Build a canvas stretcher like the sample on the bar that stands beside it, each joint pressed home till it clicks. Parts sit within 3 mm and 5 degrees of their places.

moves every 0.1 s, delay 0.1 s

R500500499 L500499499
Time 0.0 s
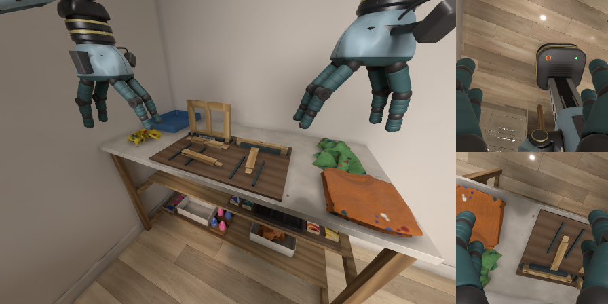C530 R549521313500600500400500510112t519434631i519566631m481566631r481434631e578496249 L444527329500600500600500490112t519566631i519434631m481434631r481566631e415503266 E506531

R500498499 L500498499
R500495499e500496501 L500496499e501496501
R501491499e500491501 L501491499e500491501
R501486498e500486500 L501486498e500486501
R501481498e500481500 L501481498e500481501
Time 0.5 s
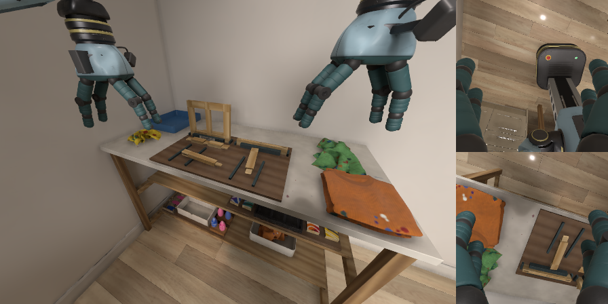C530 R549520313500600500400500510112t519434631i519566631m481566631r481434631e578496249 L444527329500600500600500490112t519566631i519434631m481434631r481566631e415503266 E506531

R500477498e500477501 L500476499e501477501
R500472499e499474502 L500472499e502474501
R500469499e498474503 L500468499e503473502
R500469499e498474503 L500469499e503473502
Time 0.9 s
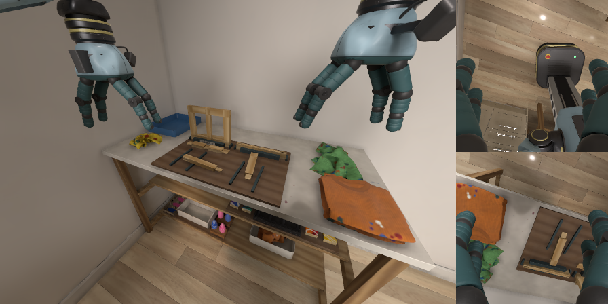C530 R549520313500600500400500510112t519434631i519566631m481566631r481434631e577495249 L444526329500600500600500490112t519566631i519434631m481434631r481566631e415502266 E506531

R500470499e498474502 L500470499e502473502
R500472499e499474501 L500472499e501474501
R500473499e499474501 L500473499e501474501
R500473499e500474501 L501473498e501474501
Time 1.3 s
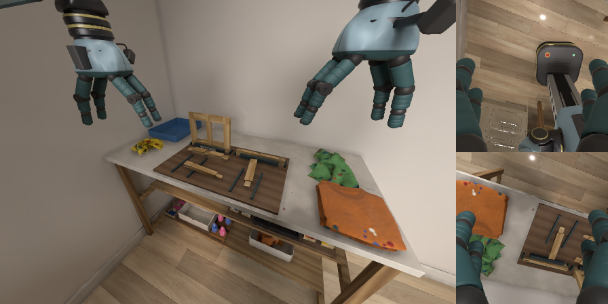C530 R549519313500600500400500510112t519434631i519566631m481566631r481434631e577495249 L444525329500600500600500490112t519566631i519434631m481434631r481566631e415502266 E506531

R501473499e500474501 L501473498e501474501
R501474498e500474501 L501473498e500474501
R501474498e500474501 L500473499e501474501
R500474498e500474501 L500474499e500474501
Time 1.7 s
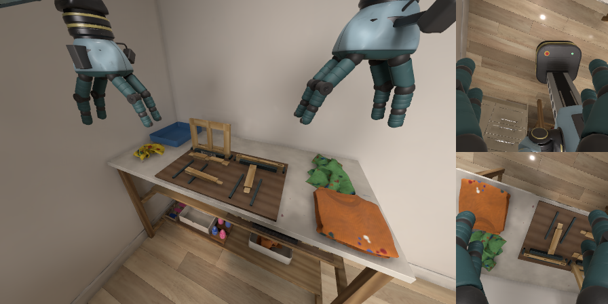C530 R549519313500600500400500510112t519434631i519566631m481566631r481434631e577495249 L444525329500600500600500490112t519566631i519434631m481434631r481566631e415502266 E506531

R500473499e499474501 L500473499e501474501
R500474499e499474501 L500474499e500474501
R500474499e500474501 L500474499e500474501
R500473499e500474501 L500473499e500474501
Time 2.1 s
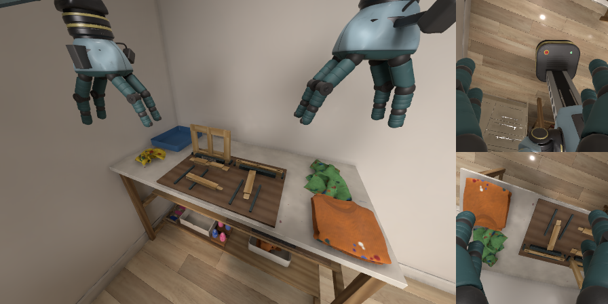C530 R549519313500600500400500510112t519434631i519566631m481566631r481434631e577495249 L444525329500600500600500490112t519566631i519434631m481434631r481566631e415502266 E506531

R501472499e500474501 L501472498e501473501
R501473499e500474501 L501473498e501473501
R501474498e500474501 L501473498e501474501
R500474498e500474501 L500473499e501474501
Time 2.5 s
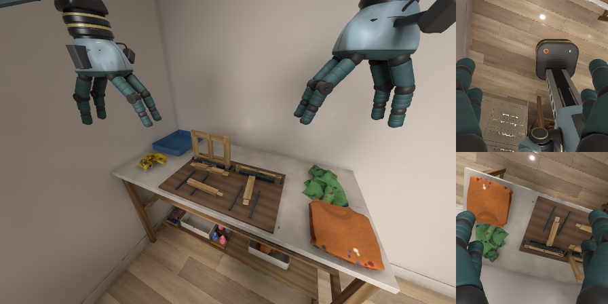C530 R549519313500600500400500510112t519434631i519566631m481566631r481434631e577495249 L444525329500600500600500490112t519566631i519434631m481434631r481566631e415502266 E506531

R500473498e499474501 L500473499e501474501
R500473499e499474501 L500473499e501474501
R500474499e500474501 L500474499e500474501
R500474499e500474501 L500474498e500474501
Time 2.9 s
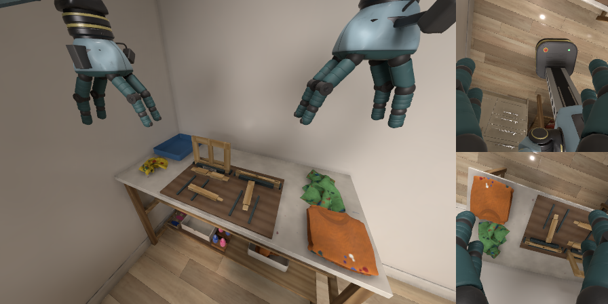C530 R549519313500600500400500510112t519434631i519566631m481566631r481434631e577496249 L444525329500600500600500490112t519566631i519434631m481434631r481566631e415503266 E506531

R501474498e500474501 L501474498e500474501
R501473498e500474501 L501473498e501474501
R501473498e500474501 L501473499e501474501
R500473499e499474502 L500473499e501474501
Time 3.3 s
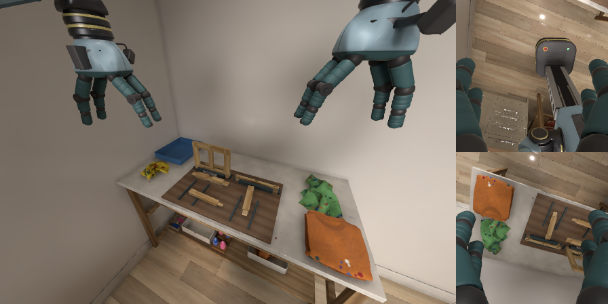C530 R549519313500600500400500510112t519434631i519566631m481566631r481434631e577495249 L444525329500600500600500491112t519566631i519434631m481434631r481566631e415502266 E506531

R500475499e500474501 L500475499e500474501
R500478499e502474500 L500478498e498475500
R500483498e503477499 L500483498e498478500
R501488498e502484500 L501488498e499485500
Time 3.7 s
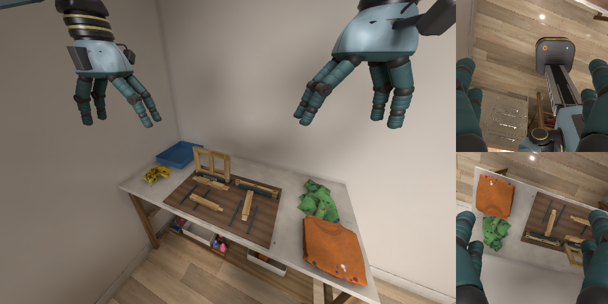C530 R549520313500600500400500510112t519434631i519566631m481566631r481434631e578495249 L444526329500600500600500491112t519566631i519434631m481434631r481566631e415502266 E506531

R501493498 L501493498
hold
L500498499
hold
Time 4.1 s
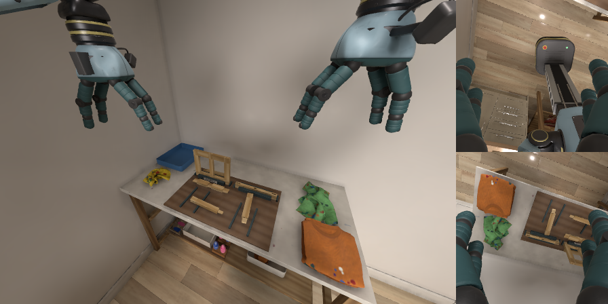C530 R549521313500600500400500510112t519434631i519566631m481566631r481434631e578496249 L444527329500600500600500491112t519566631i519434631m481434631r481566631e414503266 E506531

hold
hold
hold
B502502496
B506507487
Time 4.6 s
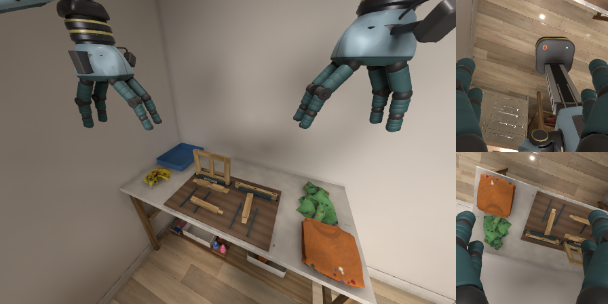C530 R549520313500600500400500510112t519434631i519566631m481566631r481434631e578496249 L444527329500600500600500490112t519566631i519434631m481434631r481566631e414503266 E506531

B511514476
B516521464
L497501502 B521526454
B525531445
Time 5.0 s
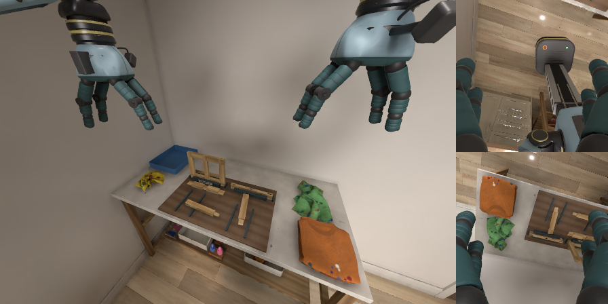C530 R549521313500600500400500510112t519434631i519566631m481566631r481434631e576497250 L444527330500600500600500490112t519566631i519434631m481434631r481566631e413503270 E506531

B529535438
B533538430
B536541425
B537543421
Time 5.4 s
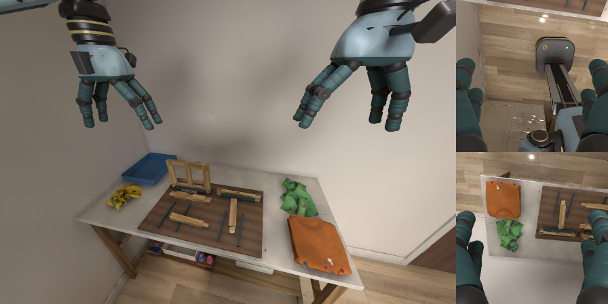C530 R549520313500600500400500510112t519434631i519566631m481566631r481434631e577496249 L444527330500600500600500490112t519566631i519434631m481434631r481566631e414503271 E506531

B538544419
B539544417
B539544418
B538543421
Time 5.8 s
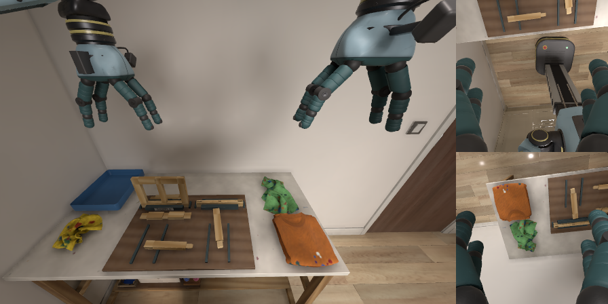C530 R549520313500600500400500510112t519434631i519566631m481566631r481434631e577496249 L444527330500600500600500491112t519566631i519434631m481434631r481566631e415503271 E506531

B535541426
B532538431
B529534438
B525530446
